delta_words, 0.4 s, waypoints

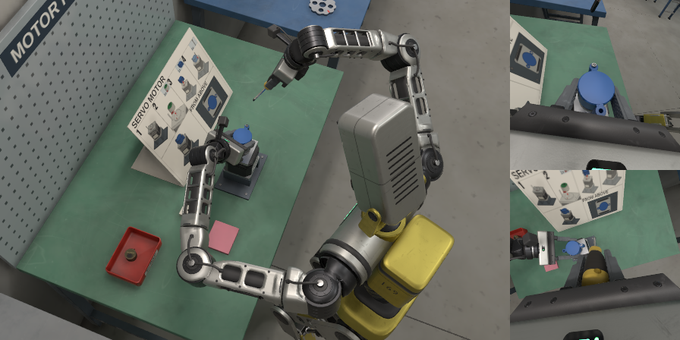R 89 1042 869, -36 91 21, 44 -3 90, 33. L 8 1242 806, 49 57 66, 81 -1 -59, 56. Base. Camera 1442, 3 87 49, 100 -4 0

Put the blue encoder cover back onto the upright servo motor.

R right 0 tipaway 0 close 10 L down 28 tipaway 0 close 10 B500500500
